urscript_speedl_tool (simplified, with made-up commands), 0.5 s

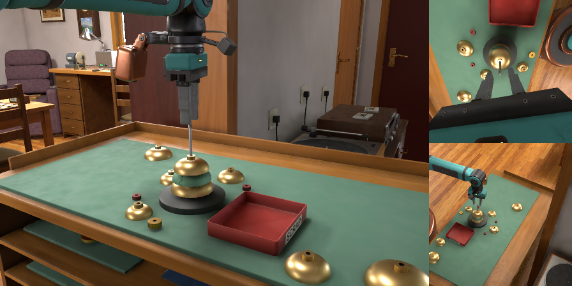R -51 150 701, 0 100 0, -26 -1 -97, 33. Camera 341, 0 28 96, 100 1 0

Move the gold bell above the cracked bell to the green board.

speedl(in_tool([-0.001, -0.001, 0.120, 0.00, 0.00, 0.00]), a=5)
rq_move(179)
